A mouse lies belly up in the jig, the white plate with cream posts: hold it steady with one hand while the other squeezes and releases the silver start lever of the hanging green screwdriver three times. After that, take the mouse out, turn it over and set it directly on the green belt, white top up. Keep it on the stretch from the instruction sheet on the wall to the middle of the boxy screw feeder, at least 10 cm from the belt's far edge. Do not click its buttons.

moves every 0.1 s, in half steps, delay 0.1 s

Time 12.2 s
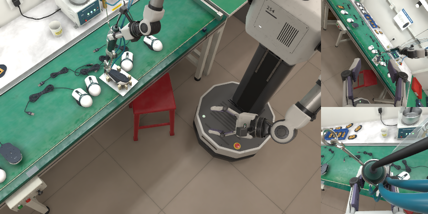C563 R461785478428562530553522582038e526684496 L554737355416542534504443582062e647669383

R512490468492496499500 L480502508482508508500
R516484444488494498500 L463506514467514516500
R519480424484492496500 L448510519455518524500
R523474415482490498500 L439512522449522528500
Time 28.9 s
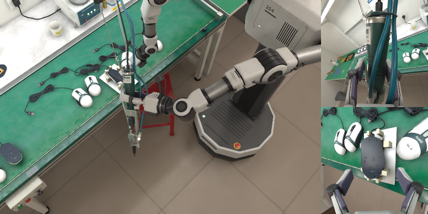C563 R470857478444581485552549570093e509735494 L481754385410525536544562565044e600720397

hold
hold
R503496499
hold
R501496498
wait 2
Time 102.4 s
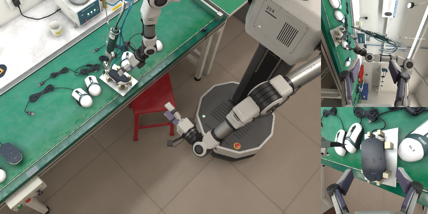C563 R469858477443581485552549570092e508736493 L521805396436502577498400500067e605749384

R498504499
R492514497
R483526494499498502500
R477536494499496502500
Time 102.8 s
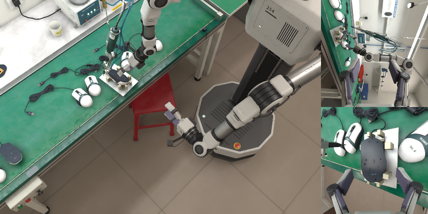C563 R468860477443581485552549570092e509738493 L521805396436502577498400500067e605749384

R475538493
R477536494 L504498501
R483526494
R491516497
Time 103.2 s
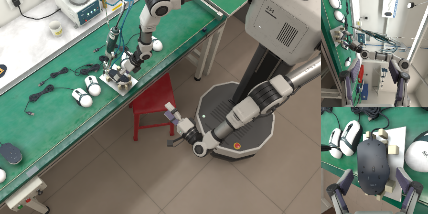C563 R462868476443581484550549571093e510747490 L521805396436502577498400500067e605749384

R496504499
R498502499500500500472
hold
hold
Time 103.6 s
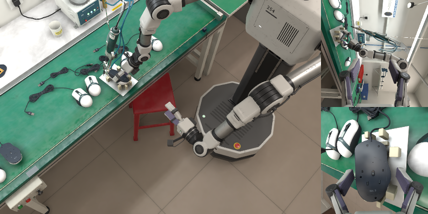C563 R460870475443581485551549571091e510750489 L521805396436502577498400500067e605749384

hold
hold
hold
R502504501499500502492
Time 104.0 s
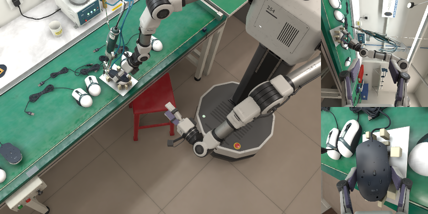C563 R460870475444581485551548571072e510749489 L521805396436502577498400500067e605749384

hold
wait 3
R499498502 L504498501
R499492502 L506498502
R499478502
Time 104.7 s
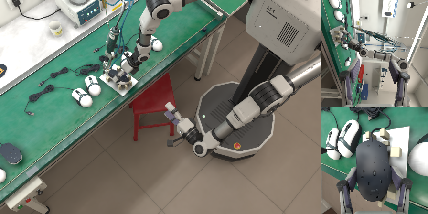C563 R460870475444581485551548571072e510749489 L521805396436502577498400500067e605749384

R504464501
R513454498 L508496501
R524450498499500497500
R541444498498500495500 L506496500
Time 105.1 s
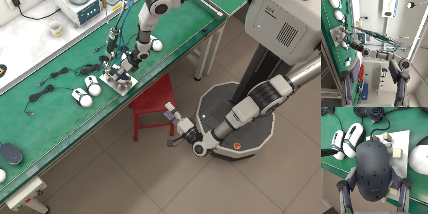C563 R460864475443581484551549571072e509743491 L521805397436502577498400500067e605749384

R555434501497500490500
R560426498494500487500
R560422494491500484500
R553418483487496483500
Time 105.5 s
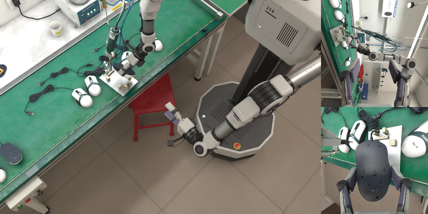C563 R470851475448584482553548570072e508728497 L521805396436502577498400500067e605749384

R546416472483492481500
R540414461483488481500
R533416455483488481500
R529416451485488482500
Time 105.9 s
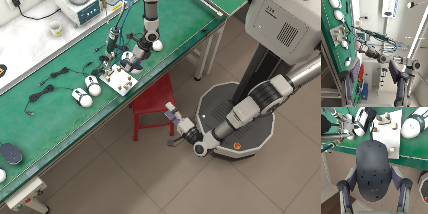C563 R480834470460587471556548567072e510711508 L521805397436502577498400500067e605749384

R525416448487486484500
R525416443491484484500
R526422441497486486500
R527428437503488486500
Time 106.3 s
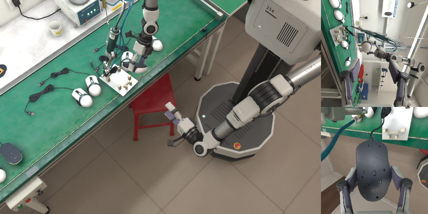C563 R485818459474588461556547569072e514699511 L521805397436502577498400500067e605749384

R528438436511488487500
R531448433519488490500
R535458432527488491500
R540468425534490493500
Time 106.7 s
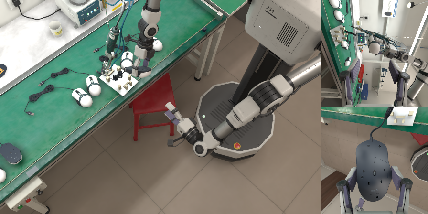C563 R490806444486593466553537576072e524688496 L521805397436502577498400500067e605749384

R542476420541492498500
R543484416545494504500
R543492416548494509500
R540502419550498514500
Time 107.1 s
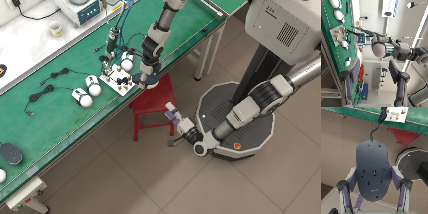C563 R498801428489599493549511586072e542686467 L521805396436502577498400500067e605749384

R536508424547500517500
R528510442534502517500
R519510464521502512500
R509506486511500506500
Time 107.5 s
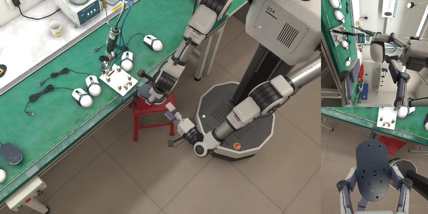C563 R506802412478594526549488586072e557700446 L521805396436502577498400500067e605748384

hold
hold
hold
hold
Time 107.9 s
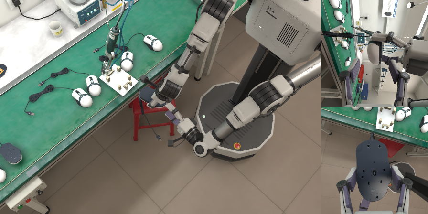C563 R507803410476592530550485586072e558704443 L521805396436502577498400500067e605748384

hold
hold
R502498505
hold
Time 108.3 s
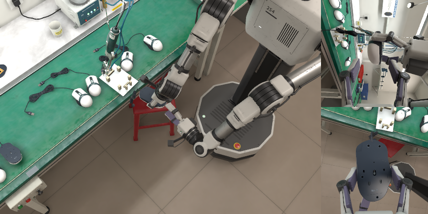C563 R507803410476592530550485586072e558704443 L521805396436502577498400500067e605748384

hold
hold
hold
hold
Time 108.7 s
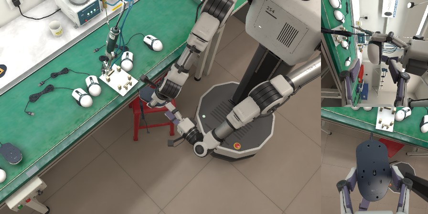C563 R507803410476592530550485586072e558703443 L521805396436502577498400500067e605748384

hold
hold
hold
hold
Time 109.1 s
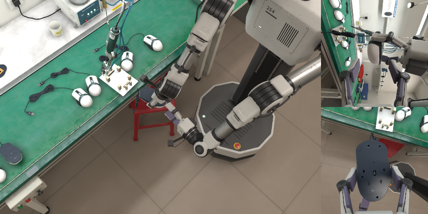C563 R507803410476592530550485586072e558703443 L521805396436502577498400500067e605748384

hold
hold
hold
hold
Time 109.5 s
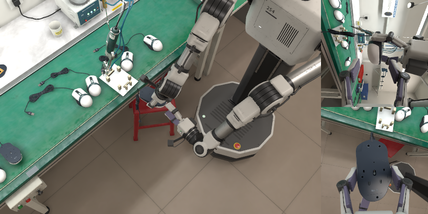C563 R507803410476592530550485586072e558703443 L521805396436502577498400500067e605748384

hold
hold
L500498506
L495498513
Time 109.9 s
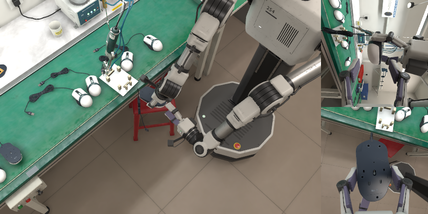C563 R507803410476592530550485586072e558703443 L521805396436502577498400500067e605748384

L485498522
R501498503 L478498532
L476498538
L475498540
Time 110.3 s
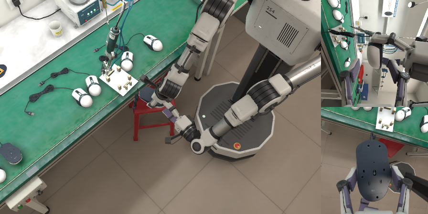C563 R507803410476592530550485586072e558703443 L518805400436502577498400501067e604750386

L474498537
L477496534
L484498526
L491498518
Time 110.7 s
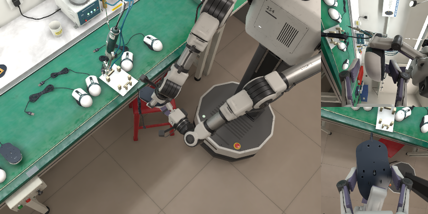C563 R506804410476592530550485586072e558703443 L512805408436502577498400500067e602753391

hold
hold
hold
L504496501500500500466
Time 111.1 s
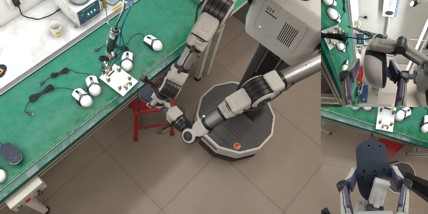C563 R506804410476592530550485586072e558703443 L510805410436502577498400500067e601754393

hold
hold
L506498502
hold
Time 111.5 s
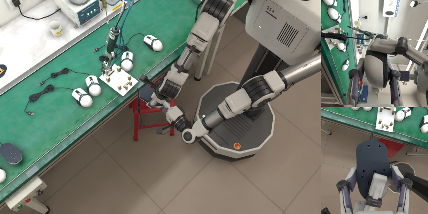C563 R506803410476592530550485586072e558703443 L510806410436502577497400500039e601754393

hold
hold
L503494503499500502504
hold
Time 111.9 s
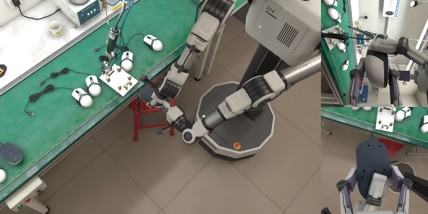C563 R506803410476592530550485586072e558703443 L510806410436502577497400500038e601754393

hold
hold
hold
hold
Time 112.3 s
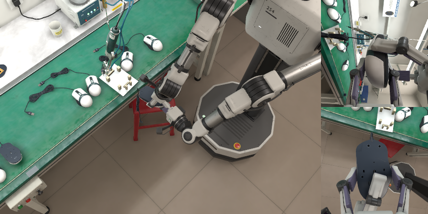C563 R506803410476592530550485586072e558703443 L510806410436502577498400501038e601754393

hold
hold
hold
hold
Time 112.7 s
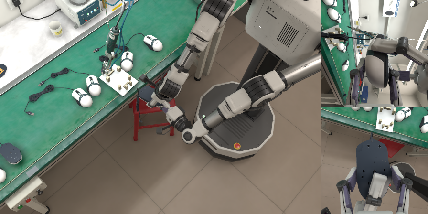C563 R506803410476592530550485586072e558703443 L510806410436502577498400501038e601754393

hold
hold
hold
hold
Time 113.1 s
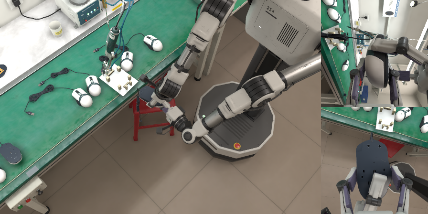C563 R506803410476592530550485586072e558703443 L510806410436502577498400501038e601754393

hold
hold
hold
hold
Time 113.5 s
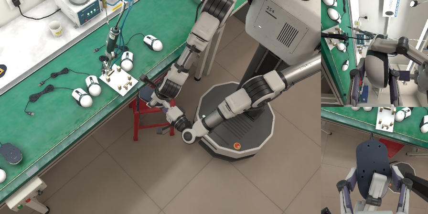C563 R506803410476592530550485586072e558703443 L510806410436502577498400501038e601754393

hold
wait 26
R504502501500500500520
hold
hold
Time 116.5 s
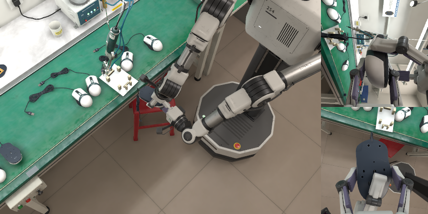C563 R506803410476592530550485586081e558703443 L510805410436502577498400501038e601754393

L506498502
R500494500
R496488501
R488476504
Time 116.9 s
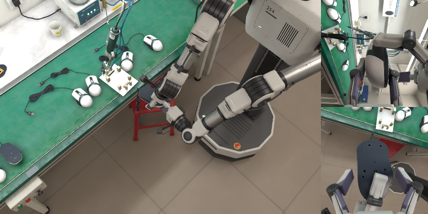C563 R506803410476592530550485586093e558704443 L510805410436502577498400501038e601754393

R478458507
R472446511496504499500
R473444516489508494500
R481454518479514486500 L506496502506500494500
